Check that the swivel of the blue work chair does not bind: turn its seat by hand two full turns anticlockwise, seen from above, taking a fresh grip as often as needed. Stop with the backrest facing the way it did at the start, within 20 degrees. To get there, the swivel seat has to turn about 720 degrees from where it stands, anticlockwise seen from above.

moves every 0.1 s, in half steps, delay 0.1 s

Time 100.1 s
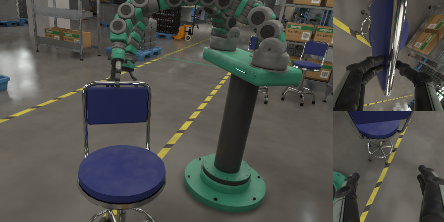C523 R456608577495581441401489493126t500425646i512574647m488574647e485498641 L459586516504584446527447420024t500523646i512482646m488482647e509495568

Lt500508500
L500500500t500503500m500494500
L500496500t500501500i500496500m500497500
L500488502t500506500i500492500m500493500
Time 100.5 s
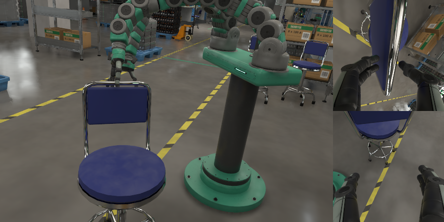C523 R456608577495581441401489493126t500425646i512574647m488574647e485498641 L459586516504584445527447420043t500531646i512472647m488471647e509495568

L500478504500504500500t500512500i500487500m500487500
L500462506500508500500t500516500i500483500m500483500
L500446506498514498500t500518500i500482500m500482500
L496434502496528498500t500518500i500481500m500482500
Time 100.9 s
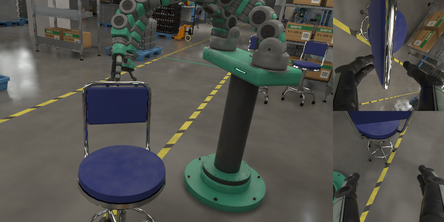C523 R456608577495581441401489493126t500425646i512574647m488574647e484498641 L459579517501584445524446419070t500544646i512457647m488457647e511491567

L490432494494542498500m500487500
L483444485492556496500
L475460473492566496500
L467476465490568498500
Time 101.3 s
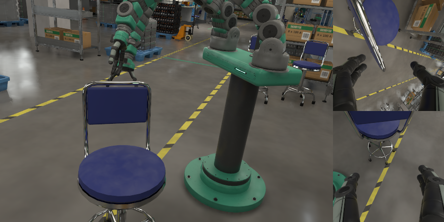C523 R456608577495581441401489493126t500425646i512574647m488574647e484498641 L455566514482580443493442419100t500559646i512442647m488442647e519476560

L458488462490568502500
L456502460492570502500
L458508458492570502500
L464510461492570504500
